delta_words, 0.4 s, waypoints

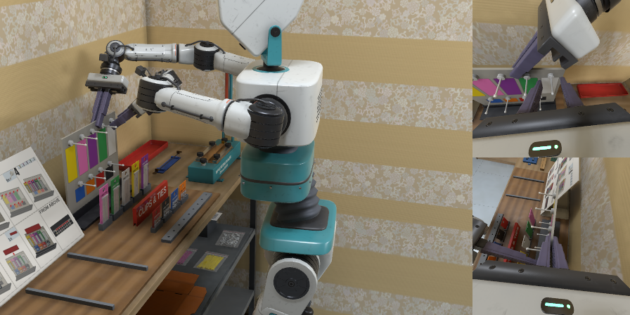R -445 544 1798, -18 79 -58, -96 0 29, 6. L -389 556 1868, -72 59 36, 29 -21 93, 48. Base. Camera 1623, 0 34 94, 100 -1 0

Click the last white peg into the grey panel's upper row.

R left 6 down 14 away 4 tipright 2 close 6 L right 40 up 30 near 40 tipaway 0 B500500500
